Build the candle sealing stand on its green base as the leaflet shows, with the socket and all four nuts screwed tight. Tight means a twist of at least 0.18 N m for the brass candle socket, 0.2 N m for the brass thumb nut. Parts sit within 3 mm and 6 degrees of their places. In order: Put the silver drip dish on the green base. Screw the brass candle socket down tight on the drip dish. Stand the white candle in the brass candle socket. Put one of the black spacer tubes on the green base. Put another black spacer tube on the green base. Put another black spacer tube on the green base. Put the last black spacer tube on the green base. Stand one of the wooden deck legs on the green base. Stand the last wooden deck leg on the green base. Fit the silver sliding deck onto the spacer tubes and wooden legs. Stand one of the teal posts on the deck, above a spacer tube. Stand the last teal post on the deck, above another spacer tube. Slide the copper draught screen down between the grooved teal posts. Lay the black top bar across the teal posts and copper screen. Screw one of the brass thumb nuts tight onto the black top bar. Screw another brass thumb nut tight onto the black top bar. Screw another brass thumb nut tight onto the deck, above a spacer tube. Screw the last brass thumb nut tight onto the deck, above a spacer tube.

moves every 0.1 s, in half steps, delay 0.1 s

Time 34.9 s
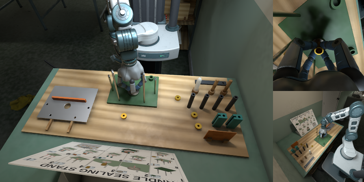C552 R486648371500600500600500506021t500482656i520500657m500522657r480500657e472543430

R501498499500538500500
R501498499500538500500
R501498499500538500500
R501498499499538501500
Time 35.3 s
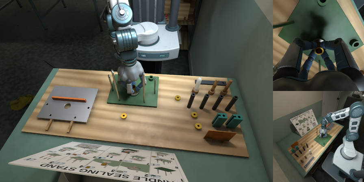C552 R486648371500600500598500480021t500482656i520500657m500521657r480500657e472543430

R501498499500538500500
R501498499500538500500
R501498499501538501500
R501498499500530503500
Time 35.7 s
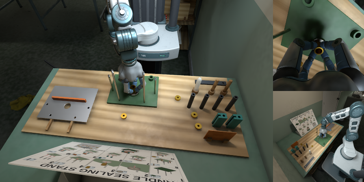C552 R486648371501600500591499459021t500482656i520500657m500521657r481500657e473543430

R501498499500520500500
R499498499500516500500
R500500500500496500500
hold
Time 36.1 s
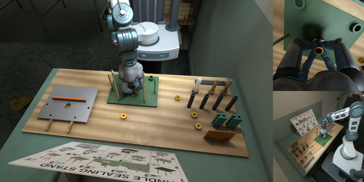C552 R486648371500600500584500445020t500481656i520500657m500520657r481500657e473543430

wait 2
Rt500524485i460501470r540501470
Rt500513494i478501488m500477488r522501488
Rt500501500i501500500m500501500r500500499
Rt500498500i502500500m500502500r498500500
Rt500496500i504500500m500504500r496500500
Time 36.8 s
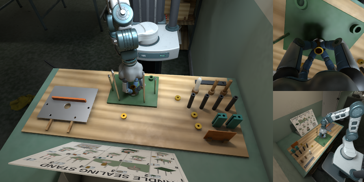C552 R486648371500600500586500449024t500480657i522500657m500523658r478500657e473543430

Rt500493500i506500500m500506500r493500500
Rt500492501i506500500r493500500
Rt500495501i504500500r495500500
Rr498500500
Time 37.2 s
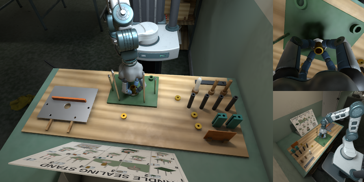C552 R486648371500600500586500449038t500471657i528500657m500528658r471500657e473543430

hold
hold
R500474500
R503444500
R511416503
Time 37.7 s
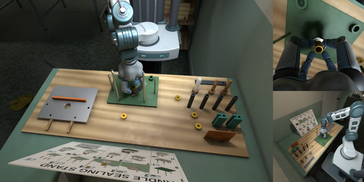C552 R486645371500600500586500449039t500471657i528500657m500529658r471500657e473542431

R524404508501498501500
R549408514501496501500
R574424521
R594450524501496499500
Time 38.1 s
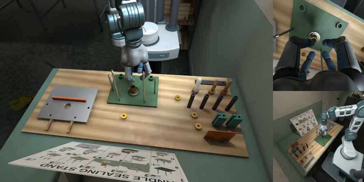C552 R496624374499600499587500450039t500471657i528500657m500529658r471500657e472539440

R607470526503494500500
R611480525503492500500
R613482520
R613482512500494500500
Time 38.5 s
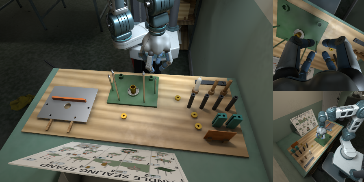C552 R518619379499600500589501453039t500471657i528500657m500529658r471500657e477539436

R613482503500494500500
R614484489501494499500
R610484479501494499500
R607484468500494497500
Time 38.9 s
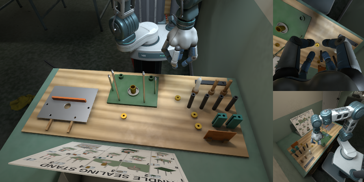C552 R538616378499600501590501457039t500471657i528500657m500529658r471500657e486540429

R603488463499494499500
R590514465499494499500e571526450
R573544472
R540556484
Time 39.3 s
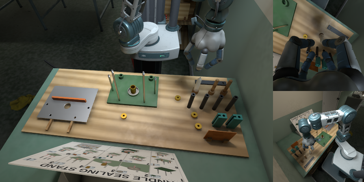C552 R560618371499600501592501461039t500471657i528500657m500529658r471500657e505545415

R514548495
R500528500
hold
hold
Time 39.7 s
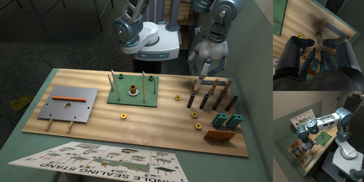C552 R562624370500600500592501461039t500471657i528500657m500529658r471500657e507546414

hold
hold
R497522500t500502499i496500499m500495498r504500499
R499546501500498500500t500508497i488500495m500487495r512500495
R497560503t500503499i495500498m500494498r506500498
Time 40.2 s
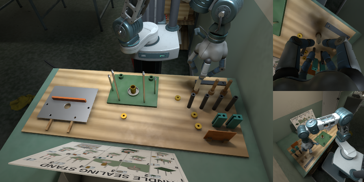C552 R562627370500600500592500461035t500472657i527500657m500527657r473500657e507547413

R497560503t500508497i488500495m500487495r512500495
R499550501t500499501i501500501m500501501r499500501
R500538500t500497502i506500503m500507503r493500503
R500522500t500495503i510500504r490500504
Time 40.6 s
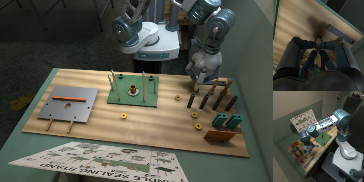C552 R562638370500600500592501462019t500479655i518500653m500517654r482500654e509548412

Ri506500503r494500503
Rr498500501
hold
hold
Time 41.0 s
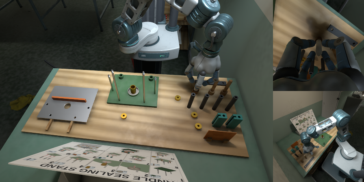C552 R562640370500600500592500462033t500474658i527500658m500526657r473500658e509549412

Rt500505500i494500500m500496500r505500500
hold
Rt500506500i494500500m500495500r505500500
Rt500506500i494500500m500495500r505500500
Rt500506500i494500500m500495500r505500500
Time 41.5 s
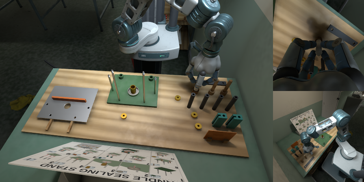C552 R562640370500600500592500462021t500481658i520500658m500521657r479500658e509549412

Rt500506500i494500500m500495500r505500500
Rt500506500i494500500m500495500r505500500
Rt500502499i497500499m500499499r502500499
Rt500506497i491500495m500492496r508500496
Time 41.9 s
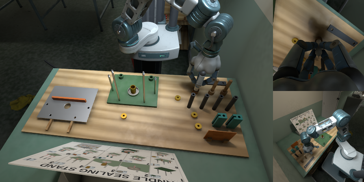C552 R562640371500600500592500462015t500485659i517500659m500519658r482500658e509549412

Rt500510494i484500491m500485492r515500492
Rt500513492i480500488m500481489r519500489
Rt500512493i481500489m500482490r518500490
hold
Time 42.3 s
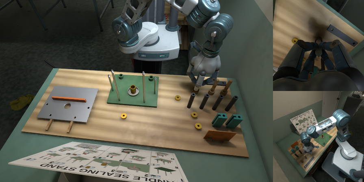C552 R562640370500600500592500462013t500486657i515500658m500517657r483500657e509549412

hold
R500474500
R496448501
R476432509500502500500
R450434520500506500500
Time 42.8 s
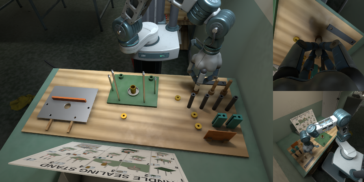C552 R561634371500600500592500461013t500486657i515500658m500517657r483500657e506546414

R421452530500508500500
R404474535501510501500
R394486534501510501500
R390486526501512501500
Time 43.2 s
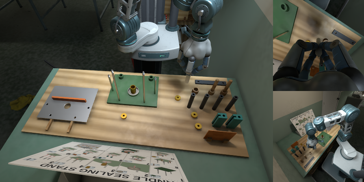C552 R547625376500600500590500457013t500486657i515500658m500517657r483500657e494542422

R388486518501512501500
R387488508501512501500
R388488495501510501500
R389488487501510501500
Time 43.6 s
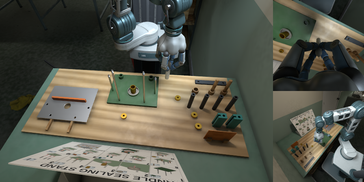C552 R524623380500600500586500449013t500486657i515500658m500517657r483500657e480539434

R390490477500512500500
R392490473500512500500
R395490470501510501500
R402494472500510503500
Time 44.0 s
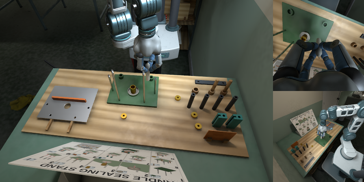C552 R501620376501600500582499443013t500486657i515500658m500517657r483500657e473539440

R431512480
R465526492499504501500
R492522497
R499508499
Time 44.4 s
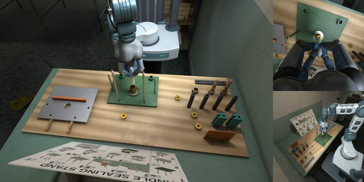C552 R486622372500600500579500439013t500486657i515500658m500517657r483500657e471539440

hold
R500500500
hold
R501502499
R503506500
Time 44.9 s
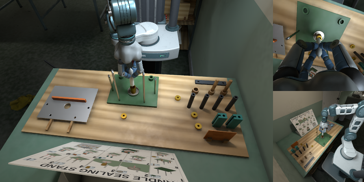C552 R486623371500600500579500439013t500486657i515500658m500517657r483500657e471539439

R501510501
R501512501
R500512500
R500512500
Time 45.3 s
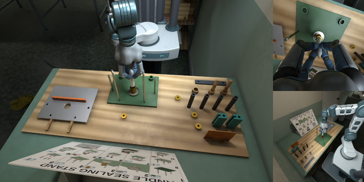C552 R486625372500600500579500439013t500486657i515500658m500517657r483500657e471540439

R500512500
R500512500
R500512500
R500510500
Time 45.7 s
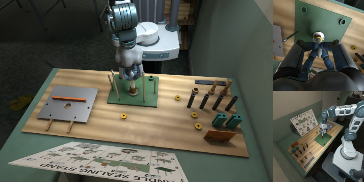C552 R486628372500600500579500439013t500486657i515500658m500517657r483500657e471540438

R500510500
R500512500
R500512500
R499512501
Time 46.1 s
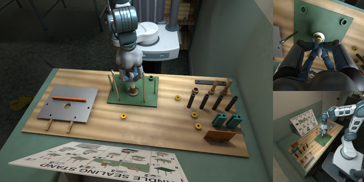C552 R486630372500600500579500439013t500486657i515500658m500517657r483500657e472540438

R499512501
R501512501
R501508501
hold
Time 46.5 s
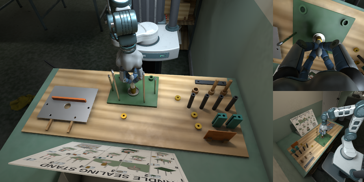C552 R486633372500600500579500439013t500486657i515500658m500517657r483500657e472540437

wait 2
Rt500505498i490500495m500491496r509500496
Rt500501500i501500500m500501500r501500500
Rt500498500i502500500m500502500r498500500
Rt500496500i504500500m500504500r496500500
Rt500490499i510500499m500509499r491500499
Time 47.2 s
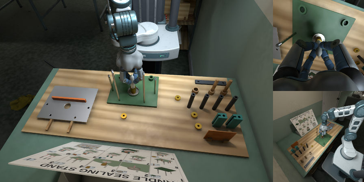C552 R486633372500600500579500439017t500484658i518500658m500520657r482500658e472540437

Rt500490500m500509500r491500500
Rt500494500i506500500m500504500r495500500
Ri502500500
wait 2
R500474500t500499500
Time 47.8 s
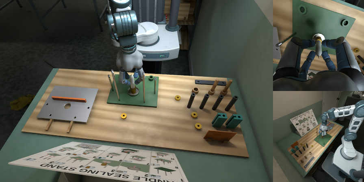C552 R486633372500600500579500439033t500474657i526500658m500526657r474500657e472540437

R500442500
R500412500
R503396497
R519390491500502500500
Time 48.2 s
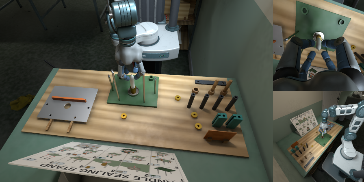C552 R486620372500600500579500439034t500473657i526500658m500526657r474500657e471539441

R540398487501504501500
R570428475503508500500e520504460
R594460466503512500500e530506441
R606490461501512501500e542508436
